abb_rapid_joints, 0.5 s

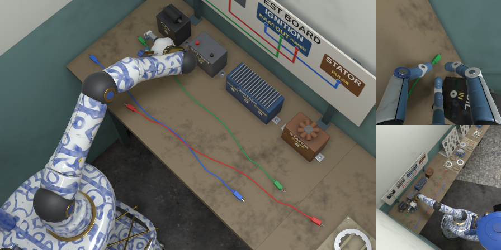R joints -8 59 -26 73 86 73 -62, 696 123 48, 27 77 -58, 92 -2 40, 30, tips 0 -23 147, 20 11 147, -20 12 147. Torso joints 492. Camera 6 -545 1550, 30 24 -92, 53 -85 -5
MoveAbsJ [-7.6,58.9,-25.6,73.4,86.0,72.9,-62.2], vmax, fine, tool0;
g_MoveTo 30.3;
Set_thumb [0.0,-23.3,146.8];
Set_index [19.9,11.5,146.5];
Set_middle [-20.1,11.7,146.7];
Set_torso [492.3];

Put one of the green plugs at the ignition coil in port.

MoveAbsJ [-10.0,59.9,-26.1,72.9,87.8,71.4,-61.6], vmax, fine, tool0;
g_MoveTo 30.8;
Set_thumb [0.0,-23.4,147.1];
Set_index [20.5,11.4,146.9];
Set_middle [-20.7,11.7,146.9];
